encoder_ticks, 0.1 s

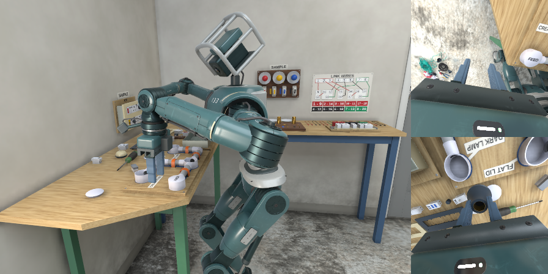R joints 113 52 -106 117 -77 86 79, 401 -207 965, 1 -1 -100, 29 96 0, 32. L joints 98 90 -78 124 -80 104 -162, 325 384 1001, 5 -1 -100, -31 -95 0, 42. Torso joints 339. Base. Camera 220 1024 1277, -5 -96 -26, -100 7 -4
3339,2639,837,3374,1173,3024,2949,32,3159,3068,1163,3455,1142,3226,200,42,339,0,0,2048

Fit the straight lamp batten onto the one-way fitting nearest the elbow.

3356,2716,839,3493,1174,3033,2983,1,3159,3068,1164,3456,1142,3227,200,42,339,0,0,2048
